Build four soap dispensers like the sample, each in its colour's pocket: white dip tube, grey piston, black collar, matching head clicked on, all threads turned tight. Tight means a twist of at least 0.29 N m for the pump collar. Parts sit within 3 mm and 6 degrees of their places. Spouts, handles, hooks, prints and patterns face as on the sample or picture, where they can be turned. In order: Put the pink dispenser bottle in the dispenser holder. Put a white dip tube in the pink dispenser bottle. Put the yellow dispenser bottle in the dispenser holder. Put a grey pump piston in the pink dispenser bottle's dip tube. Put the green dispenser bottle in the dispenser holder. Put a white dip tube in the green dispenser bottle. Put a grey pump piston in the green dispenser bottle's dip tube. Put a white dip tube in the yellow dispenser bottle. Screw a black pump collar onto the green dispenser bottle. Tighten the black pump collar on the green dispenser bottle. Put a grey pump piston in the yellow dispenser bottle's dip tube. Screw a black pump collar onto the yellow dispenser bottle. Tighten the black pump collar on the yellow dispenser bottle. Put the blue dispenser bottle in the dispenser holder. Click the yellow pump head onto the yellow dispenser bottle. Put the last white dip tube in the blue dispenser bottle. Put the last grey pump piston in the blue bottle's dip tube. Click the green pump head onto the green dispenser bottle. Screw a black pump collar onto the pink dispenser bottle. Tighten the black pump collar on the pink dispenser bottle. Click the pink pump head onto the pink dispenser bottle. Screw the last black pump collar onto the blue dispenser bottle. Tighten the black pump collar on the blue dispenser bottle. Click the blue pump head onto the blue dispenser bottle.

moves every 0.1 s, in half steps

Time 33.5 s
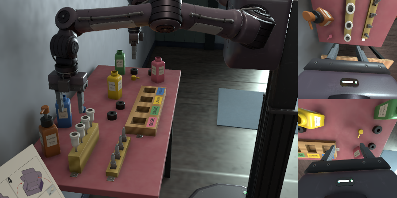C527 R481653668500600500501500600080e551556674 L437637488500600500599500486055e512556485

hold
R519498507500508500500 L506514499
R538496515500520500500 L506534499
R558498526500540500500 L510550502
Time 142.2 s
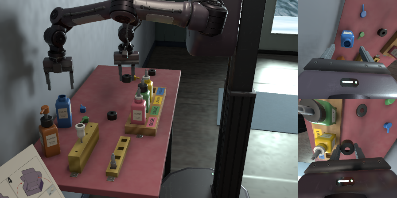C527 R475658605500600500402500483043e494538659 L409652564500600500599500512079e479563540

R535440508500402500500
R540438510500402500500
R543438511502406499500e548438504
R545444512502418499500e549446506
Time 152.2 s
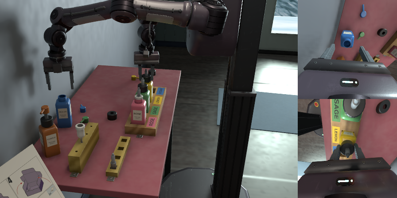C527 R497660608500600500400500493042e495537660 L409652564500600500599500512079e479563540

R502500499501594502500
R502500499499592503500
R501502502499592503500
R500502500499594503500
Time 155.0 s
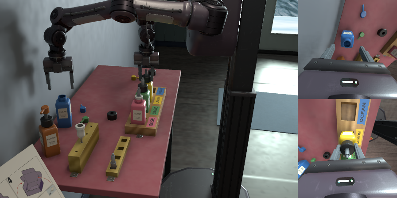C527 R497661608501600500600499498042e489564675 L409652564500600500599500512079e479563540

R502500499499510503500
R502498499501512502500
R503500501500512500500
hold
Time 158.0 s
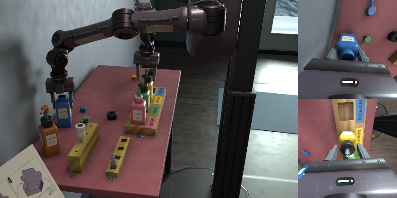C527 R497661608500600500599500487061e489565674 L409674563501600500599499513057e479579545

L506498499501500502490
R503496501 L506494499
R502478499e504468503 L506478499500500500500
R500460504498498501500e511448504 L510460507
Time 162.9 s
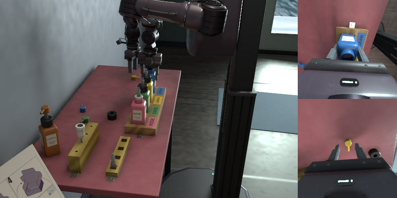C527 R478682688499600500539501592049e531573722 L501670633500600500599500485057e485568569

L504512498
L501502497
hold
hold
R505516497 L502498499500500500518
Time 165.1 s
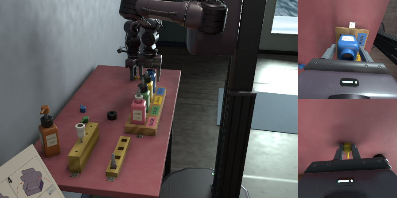C527 R479694688500600500539500592026e528578720 L501672633500600500599500485075e485569569

R503456492500504500500 L501456497
R507438472500518500500 L504428498
R511428448500534500500 L503408492
R515424427500548500500 L496406467e499430461
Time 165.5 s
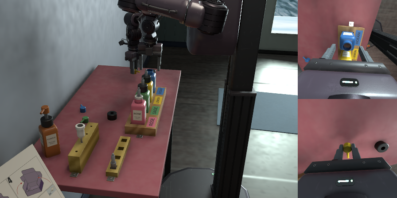C527 R480680680500600500555500583026e530575721 L501655632500600501599500485075e484561566

R516426411500556500500e473484489 L489416439e498424439
R517430404499566498500e458482480 L484436413e493444415
R516434402499574498500e451484474 L478456396500500500480e492464398
R518438401500578500500e443480467 L473474389e497480389
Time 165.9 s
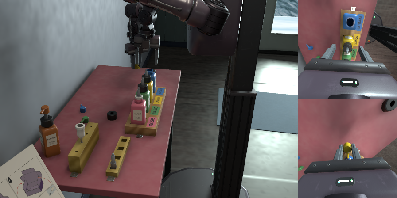C527 R484665659500600500589500545026e523572718 L496643613499600501599501485075e483548547

R520438400500580500500e435456455 L471482390e505486387
R522440399499582498500e430432440 L468488389e514488388
R520442400499582498500e433420427 L466490388e528472394
R522444399499580498500e440422418 L464494389e539474398
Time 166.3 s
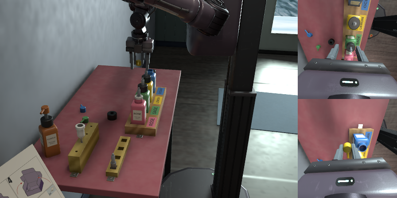C527 R487653640500600500600500493026e509558705 L490640591500600501599500485055e487544522

R521444398500578500500e447436414 L461494392e542492401
R520448396500570500500e456444410 L457496394e544506405
R519454399498562501500e461458412 L455498393e547510412
R518466410498550501500e467480425 L454502396e548514423
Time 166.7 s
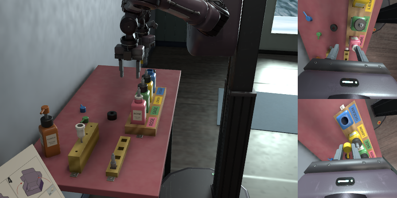C527 R492641615499600501580501440026e499545685 L479640564500600501599500485055e497544500

R516480424497538499500e472494436 L450502398e548516433
R511496448499526498500 L446502399
R506506471500514500500 L445502402
R505510487498508501500 L444506405
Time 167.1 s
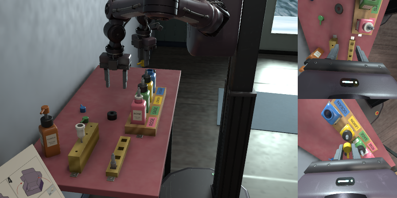C527 R494641604500600501569500428026e494545673 L467641542500600501599500485055e508548486

R504510498 L443506405
L441508406
L439510407
L437512408
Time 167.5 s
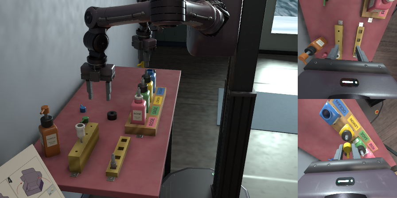C527 R494642604500600500568500427026e493546673 L453643520500600501599500485055e512552481

L435516413
L441520426498502501500
L451522443
L467520462
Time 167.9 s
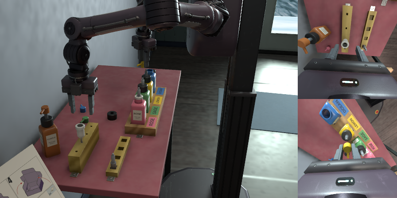C527 R494642604500600500568500427026e493546673 L442648505500600501599500484055e509554483

L480516481
L492512493
L499508498
L501504502
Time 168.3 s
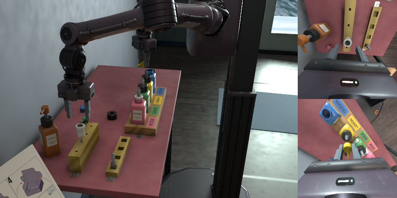C527 R494642604500600500568500427026e493546673 L439651502500600500599500484055e507556484

hold
hold
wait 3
R504500503 L504498503
R503500505 L504496505
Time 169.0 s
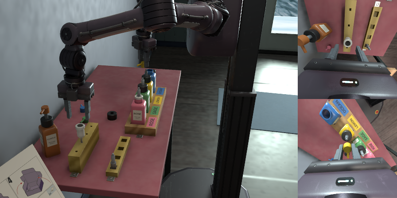C527 R494642605500600500568500427026e493546673 L439652502500600500599500484055e507556484

L504496505
hold
L504498503
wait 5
R510502507500502500500
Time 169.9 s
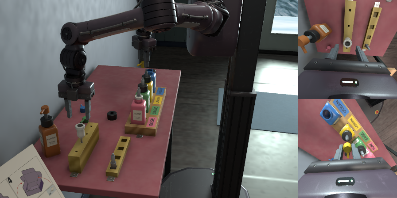C527 R494642605500600500568500427026e493546674 L439651503500600500599500484055e507556484

R515506513
R516506515500502500500
R515506513
R511508508
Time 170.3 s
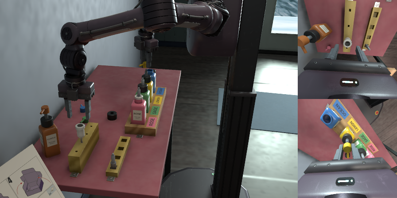C527 R496643607500600500567500426026e494547676 L439651503500600500599500484055e507556484

R504510505
R503512501
R503512501
R503514501
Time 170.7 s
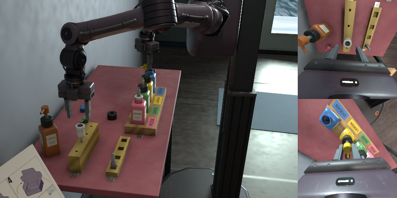C527 R497646607500600500567500426026e493549675 L439651503500600500599500484055e507556484

R504514503
R504514503
R501516502
R504518503
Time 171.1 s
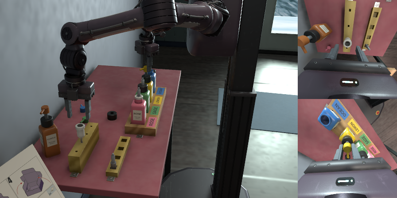C527 R497648607500600500567500426026e492550675 L439651503500600500599500484055e507556484

R504524503
hold
hold
R504514503 L501520502e494518501
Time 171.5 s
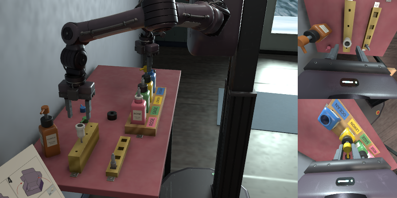C527 R497648607500600500567500426026e492550675 L439651503500600500599500484055e506556484

R504504503499500498518 L504540503e493528499
R504502503 L505544502e495528498
L503532501e492524502
L505516502
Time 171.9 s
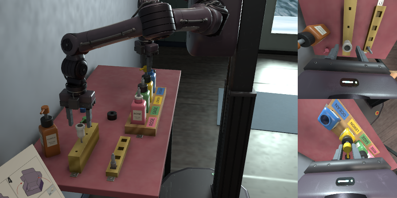C527 R497648607501600500567499426028e492550675 L439660503500600500599500484055e505562484

L505504502
L504498503
R504498503 L503498501500498500469
hold
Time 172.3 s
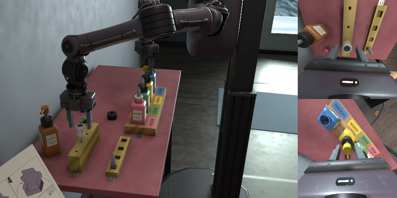C527 R497649608501600500567499426044e492551675 L439661503500600500599500485055e506562483

hold
hold
hold
hold
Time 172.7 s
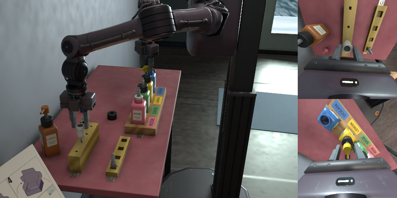C527 R497649608501600500567499426044e492550675 L439661503500600500599500485033e506562483

hold
hold
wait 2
R503478501 L504478503
R500456504501496502500 L504454503
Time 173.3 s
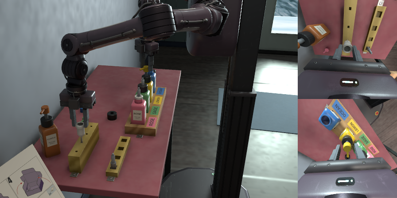C527 R497645608500600500567500426044e493550676 L439658503500600501599500485032e506562483

R492438515501480502500e524458522 L503426501
R479436532500460500522e538446533 L503408507
R460472556500436500500e537464547 L508408532
R442516575500416500500e528496551 L513418560
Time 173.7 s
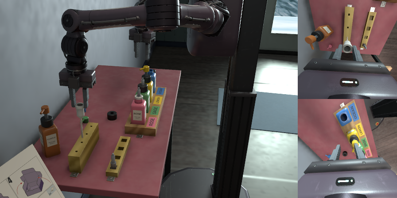C527 R490637616500600500590500456044e500540683 L440639507499600501599501485032e509555482

R438544580500408500500e518512543 L518438586e489460525
R442554574500404500500e512516530 L523458602e483458530
R449554566500400500500e505514520 L530468607e481458535
R455554559500400500500e501514513 L535472607e479466536
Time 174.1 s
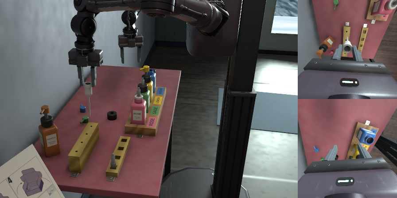C527 R477649632501600500596499528066e503543691 L445630530500600500599500485032e506547488

R456554558501400502500e499514507 L536476607e478464543
R456556558499402503500e495514503 L539478608e476466549
R455558559499404503500e492512497 L541478607e474474548
R455558559501404502500e489532505 L542482604e475472551
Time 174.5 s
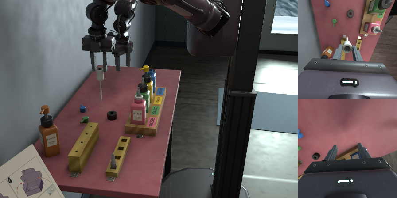C527 R468660643500600500560500580066e502546692 L452626550500600500599500485032e502539497

R454560561501406502500e490562520 L544484603e479466558
R453564564500412500500e494574525 L546482604e478472561
R456558558500426500500e494568516 L551482604e476484562
R465548547501444502500e495556509 L552484602e475488565
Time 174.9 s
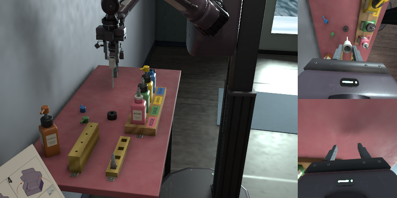C527 R456675658501600500494500600066e501560697 L463622576500600500599500485032e497533510

R476534533501464502500e495544504 L555484600
R484522518500478500500e496536502 L557484599
R492512511498488501500e498522501 L558486596
R496506506501494502500e502516504 L560488596
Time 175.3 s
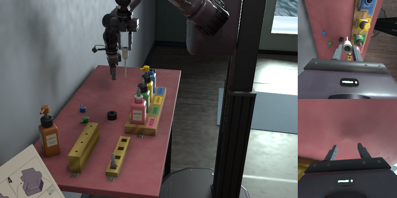C527 R453680662501600500479500598066e501567698 L474620596500600500599500485032e493530526

R496500502501498502500 L563490597e500486586
R502500499 L565492593e508478589
L567492592e507486587
L569500587e507502585
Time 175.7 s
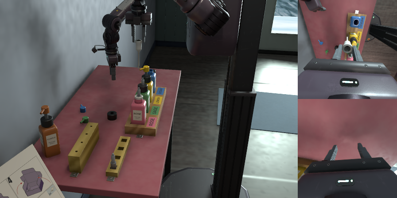C527 R452681662500600500478500598066e501568698 L490618620500600500599500485032e494527545

L562504577
L554508563
L537512542
L524516522
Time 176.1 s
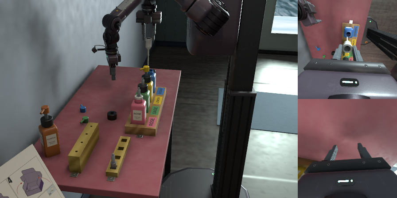C527 R452681662500600500478500598066e501568698 L500620633500600500599500485032e496529559

L513514509
L507510501
hold
hold
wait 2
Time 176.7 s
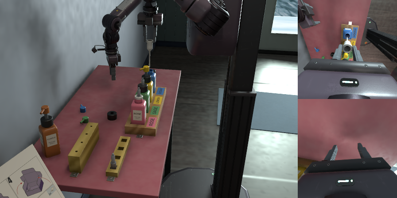C527 R452681662500600500478500598066e501568698 L501622634500600500599500485032e495530561

hold
R501496497 L500500496
R502496495 L501500493
L502500495
hold
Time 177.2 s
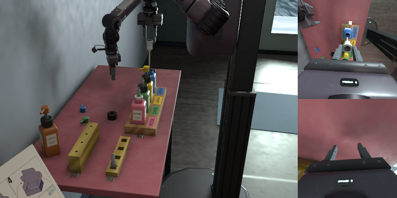C527 R452680662500600500478500598066e501567698 L500623633500600500599500485032e495530561

hold
hold
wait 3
L503514496
L504534498
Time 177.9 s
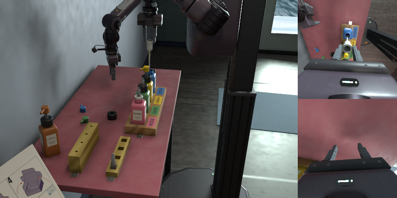C527 R452680662500600500478500598066e501567698 L500623633500600500599500485032e495531561

L504556500
L504570500e489534523
L504576498e491534524
L502572499e490536520
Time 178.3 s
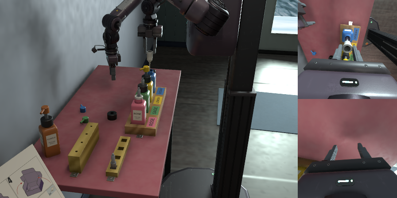C527 R452680662500600500478500598066e501568698 L501639633500600500599500485032e492538565

L502556499e491532518
L503538496e493524512
L503530496
L501530497
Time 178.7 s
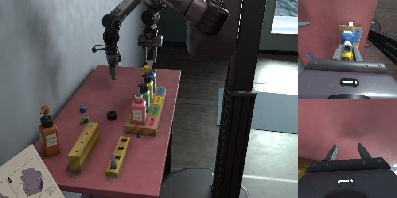C527 R452680662500600500478500598066e501567698 L501649633500600500599500485032e491543568

L501530497
L501528497
L504528498
L503526496
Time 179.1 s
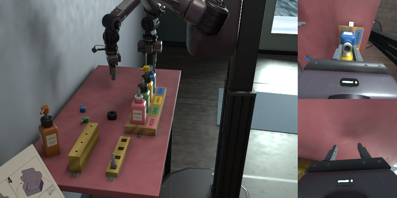C527 R452680662500600500478500598066e501567698 L501656633500600500599500485032e490547570

L503516496
hold
hold
hold
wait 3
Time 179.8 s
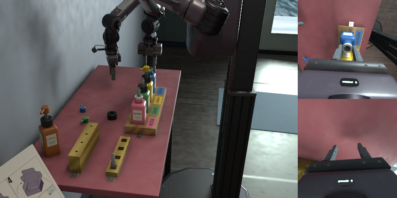C527 R452680662500600500478500598066e501567698 L501658633500600500599500485032e489549570

R503478505500496500500e506498508 L501498497500500500518
R504454514500492500500e519490522
R506426522500486500500e525476526
R506404528500480500500e533456529 L504498498
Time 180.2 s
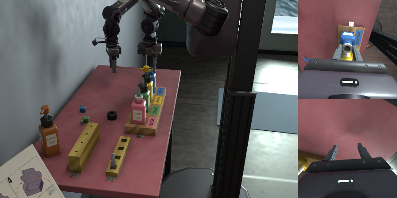C527 R453668666500600500470500595066e505565703 L501658633500600500599500485035e489549570

R504388533500474500500
R508386536502470499500
R508394532500474500500
R507410525500480500500e528456507 L501496497
